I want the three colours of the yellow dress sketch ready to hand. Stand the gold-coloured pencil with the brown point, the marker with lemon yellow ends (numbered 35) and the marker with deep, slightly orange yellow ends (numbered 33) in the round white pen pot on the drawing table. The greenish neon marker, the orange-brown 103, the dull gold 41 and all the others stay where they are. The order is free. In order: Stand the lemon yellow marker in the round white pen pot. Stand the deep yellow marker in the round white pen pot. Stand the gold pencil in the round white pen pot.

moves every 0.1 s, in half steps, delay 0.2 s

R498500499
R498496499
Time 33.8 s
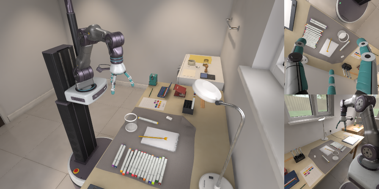C531 R469600433500600500533500594119t500431623i559534623m441534623e428547472

R498488499e500488500
R498478499e500476500
R498468499e500464500
R498458499e500460500
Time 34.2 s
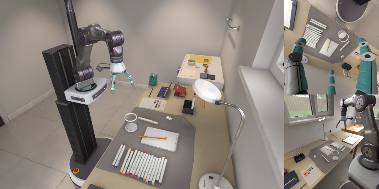C531 R469597433499600500533500594119t500431623i559534623m441534623e428544472

R498448499e500458500
R500446500e500458500
R500452500e500458500
R498458499e500458500
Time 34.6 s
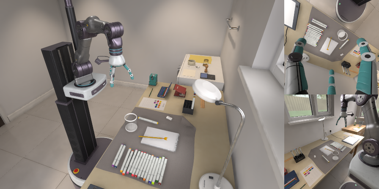C531 R469586433500600500533500594119t500431623i559534623m441534623e428535472

R498460499e500458500
R498458499e500458500
R497460500e499458502
R497458500e500458500
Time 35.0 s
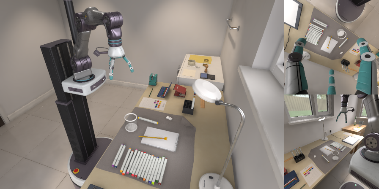C531 R469578433499600500533500594119t500431623i559534623m441534623e428526472

R498456499e500458500
R498458499e500458500
R498460499e500458500
R498460499e500458500
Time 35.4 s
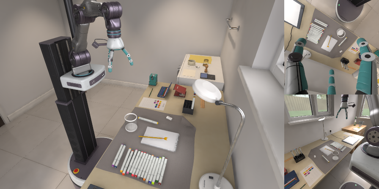C531 R469568433499600500533500594119t500431623i559534623m441534623e428517472

R498458499e500458500
R498458499e500458500
R498458499e500458500
R500458500e500458500
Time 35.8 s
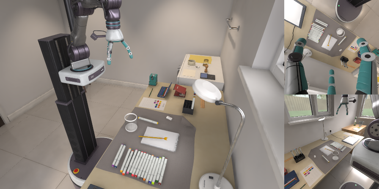C531 R469559433499600500533500594119t500431623i559534623m441534623e428509472

R500458500e500458500
R498464499e500458500
R498476499e499462502
R498486499e499476502
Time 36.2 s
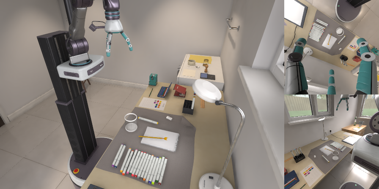C531 R469552433499600500533500594119t500431623i559534623m441534623e428500472

hold
hold
hold
hold
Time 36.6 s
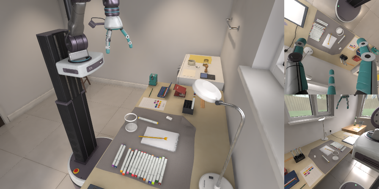C531 R469550433499600500533500594119t500431623i559534623m441534623e428496472

R512510513500494500500t500505500i495497500m505497500
R532524530500488500500t500512500i490494500m510494500
R553542549500484500500i490494500m510494500
R565558565500482500500t500510499i491495499m509495499
R568570575500484500500t500506500i491495500m509495500
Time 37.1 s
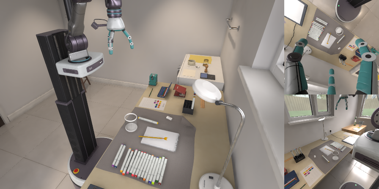C531 R475555439499600501526500596104t500441624i551529624m449529624e431497474

R561578580500488500500t500506500i490494500m510495500
R552586581500490500500t500505500i490494500m510494500
R547592578498492499500t500506500i490494500m510494500
R538598576t500507500i490494500m510494500
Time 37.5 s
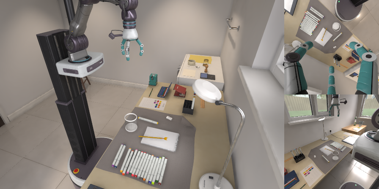C531 R487569453499600501518500598085t500448623i542524623m458524623e440500479

R532604574t500508500i490494500m510494500
R524608567t500509500i490494500m510494500
R518614559t500509500i491495500m509495500
R513618553500504497500t500511500i495497500m505497500
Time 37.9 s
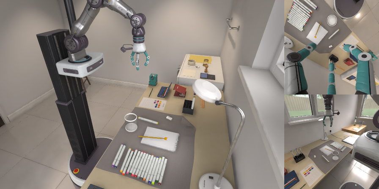C531 R495591469499600500515500599062t500456623i530517623m470518623e450507484

R508622546500508497500t500512500i496498500m504498500
R503624539500510500500t500503499i495497498m505497498
R500626534500510500500t500513496i481489492m519489492
R497626526500512497500t500504499i495497498m505497498
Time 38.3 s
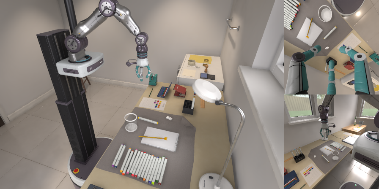C531 R498616480499600500518500598043t500469623i523514623m476514623e462520487

R495628519500516497500t500516496i485491493m515491493
R493628512501518498500t500499502i510506504m490506504
R489628507501518498500
R489628501500518497500
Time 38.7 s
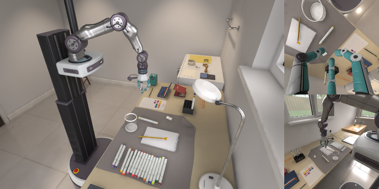C531 R498644486499600500528500596017t500480621i511506618m489506618e472540489

R488628495500516497500t500497501
R488620493501512498500
R488606490500508500500
R489580491501506498500
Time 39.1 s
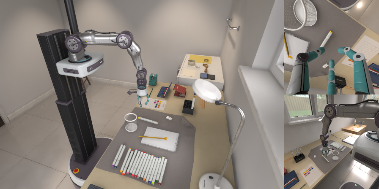C531 R496675486499600500541500591038t500475623i522513623m478513623e474565488

R492552494
R497524497
R498508499
hold
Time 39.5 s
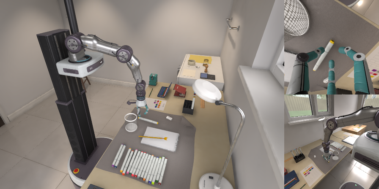C531 R495687485499600500543500590038t500474623i522513623m477513623e472578488

hold
R498496499500500500500
hold
R498500499
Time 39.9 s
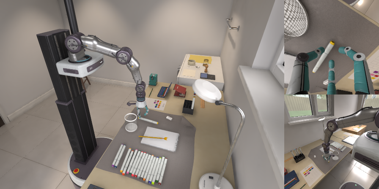C531 R495687485500600500543500590038t500474623i523513623m477513623e472578488

R500506497
R500508497
R500508497
R501508496
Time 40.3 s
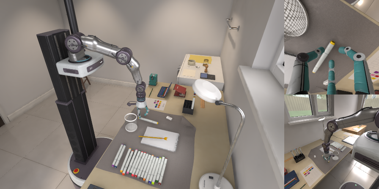C531 R495689484499600500543500590038t500474623i523513623m477513623e472580488

R501508496
R498508499
R498510499
R498510499
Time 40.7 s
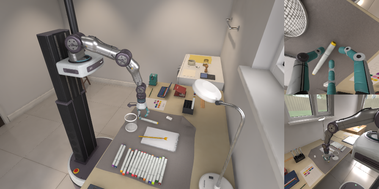C531 R496691484499600500543500590038t500474623i523513623m477513623e471582487

R498508499
R497508500
R498510499
R498510499
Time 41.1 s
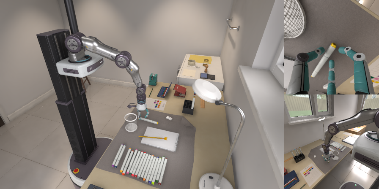C531 R496693484500600500543500590038t500474623i523513623m477513623e470585488

R498508499
R497508500
R497508500
R498498499
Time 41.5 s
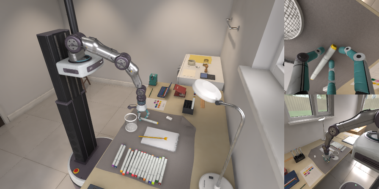C531 R496695484500600500543500590038t500474623i522513623m477513623e469588488

R498498499
R498500499
hold
hold
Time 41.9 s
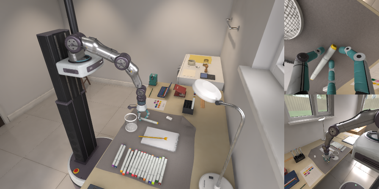C531 R496695484500600500543500590039t500474623i523513623m477513623e469587488

Rm501500500
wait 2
R497498500t500503500i497498500m503498500
Rt500512500i490494500m511494500
R498498499i490494500
Rt500503499i498499499m502499499
Rt500506497i491495496m509495496
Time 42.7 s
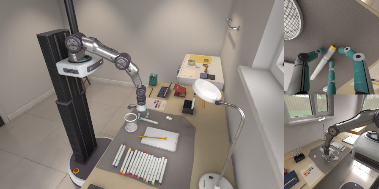C531 R496695484500600500543500590023t500483623i517510624m484509624e469587488

Rt500512494i485491492m515492492
Rt500516493i481489490m519489490
Rt500515494i485491492m516491491
Ri489494494m512493493
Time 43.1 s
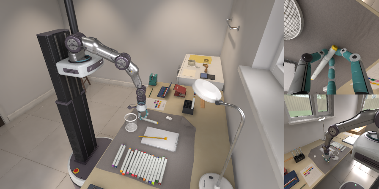C531 R496695484500600500543500590012t500482623i509505620m491505620e469587488

Ri491495495m509494495
Rt500517492i492495495
Ri490494494m510494493
hold
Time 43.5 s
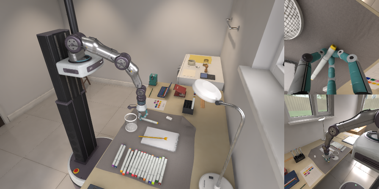C531 R496695484500600500543500590010t500482624i507504620m493504620e469587488

R497498497
hold
hold
R497498500
hold
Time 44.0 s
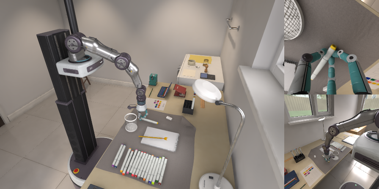C531 R496695484500600500543500590010t500482624i507504620m493504620e469587488

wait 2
R497484497
R497466497
R498444496500508497500
R498430493501520493500
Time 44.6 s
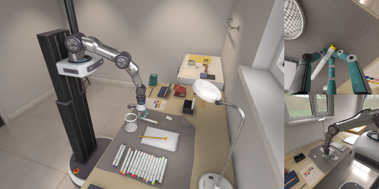C531 R495691484500600500543500590009t500482624i506504620m493504620e471583487

R498428490500544484500
R496436492502566476500
R495442491506578471500
R495444488510584469500
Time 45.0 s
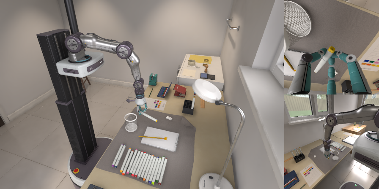C531 R496676482513599498573492568007t500481624i505503619m495503618e474565486

R494446485516588466500
R494446482520588464500
R494446482524586462500
R494448479528584461500
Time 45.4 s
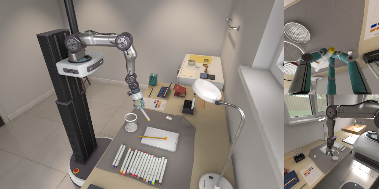C531 R495665480532594494593469518007t500481624i505503619m495503618e473554484

R494448476532584459500
R495450475536582457500
R493452474539578457500
R493452471543576455500
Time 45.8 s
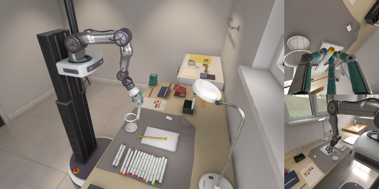C531 R495653475556582486566446448007t500481624i505503619m495503618e472550481

R492454469546572455500
R490456465548570452500
R490458463551568449500
R488462458551564449500
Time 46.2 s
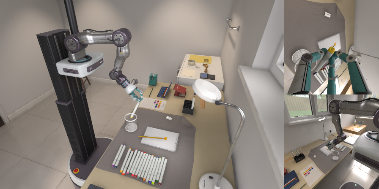C531 R494644469569569479518455413007t500481624i505503619m495503618e471550476

R486468452545556449500
R484474445536548451500
R485496456520532467500
R489518470507516485500
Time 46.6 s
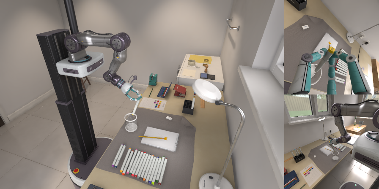C531 R492636460580550466468489406007t500481624i505503619m495503618e469556469

R493518484500506494500
hold
hold
hold
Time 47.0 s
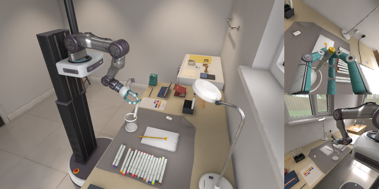C531 R491638456581545462460494408007t500481624i505503619m495503618e468562466

R481488497507506495500
R466478497513512490500
R461480496513514488500
R467490496512512489500
